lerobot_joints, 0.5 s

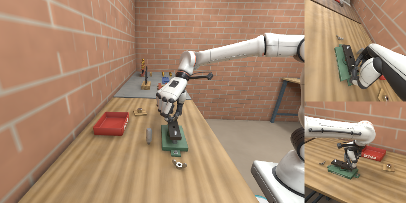R joints 21 10 95 15 83 -113, 594 -59 911, 1 0 -100, 56 83 1, 5, tips 25 47 154, 25 84 157, 9 62 104, -14 57 93, -30 55 83. Torso joints 305. Base. Camera 592 552 1223, 15 -93 -35, -99 -16 2
{"j1.pos": 21.0, "j2.pos": 9.8, "j3.pos": 94.9, "j4.pos": 15.1, "j5.pos": 82.8, "j6.pos": -112.8, "grip.pos": 4, "thumb_x.pos": 24.6, "thumb_y.pos": 46.9, "thumb_z.pos": 154.4, "index_x.pos": 25.3, "index_y.pos": 84.5, "index_z.pos": 156.7, "middle_x.pos": 9.3, "middle_y.pos": 61.6, "middle_z.pos": 103.8, "ring_x.pos": -14.2, "ring_y.pos": 57.1, "ring_z.pos": 92.5, "little_x.pos": -30.3, "little_y.pos": 55.5, "little_z.pos": 83.3, "t1.pos": 305.3, "forward.pos": 0.0, "left.pos": 0.0, "turn_left.pos": 0.0}

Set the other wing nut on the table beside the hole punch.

{"j1.pos": 20.4, "j2.pos": 9.7, "j3.pos": 92.6, "j4.pos": 14.1, "j5.pos": 83.7, "j6.pos": -109.8, "grip.pos": 0, "thumb_x.pos": 24.6, "thumb_y.pos": 52.4, "thumb_z.pos": 152.4, "index_x.pos": 26.5, "index_y.pos": 75.9, "index_z.pos": 153.6, "middle_x.pos": 9.3, "middle_y.pos": 61.2, "middle_z.pos": 94.9, "ring_x.pos": -14.0, "ring_y.pos": 57.9, "ring_z.pos": 84.6, "little_x.pos": -29.4, "little_y.pos": 57.0, "little_z.pos": 76.4, "t1.pos": 305.4, "forward.pos": 0.1, "left.pos": 0.0, "turn_left.pos": 0.0}
